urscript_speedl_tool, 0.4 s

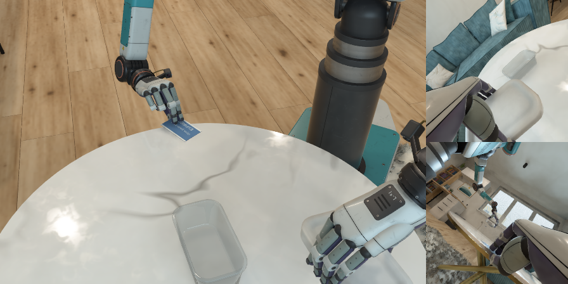R -87 641 857, 42 61 -67, 33 -79 -52, 0, tips 15 39 121, 24 53 121, 6 55 122, -8 29 71, -17 30 62. L 190 515 374, 0 100 0, 97 0 23, 93, tips 15 10 122, 21 -100 120, 4 -96 123, -13 -95 119, -28 -93 102. Camera 1097, 0 64 77, 100 0 0

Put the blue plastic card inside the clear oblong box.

speedl(in_tool([0.000, 0.040, -0.028, 0.00, 0.00, 0.00]), a=5) # right
rq_move(255) # right
set_thumb([0.000, 0.000, 0.000]) # right
set_index([0.000, 0.000, 0.000]) # right
set_middle([0.000, 0.000, 0.000]) # right
set_ring([0.001, -0.001, -0.011]) # right
set_little([0.001, -0.001, -0.007]) # right
speedl(in_tool([0.000, 0.000, 0.000, 0.00, 0.00, 0.00]), a=5) # left
rq_move(42) # left
set_thumb([-0.003, 0.000, 0.000]) # left
set_index([0.000, 0.000, 0.000]) # left
set_middle([0.000, 0.000, 0.000]) # left
set_ring([0.000, 0.000, 0.000]) # left
set_little([0.000, 0.000, 0.000]) # left
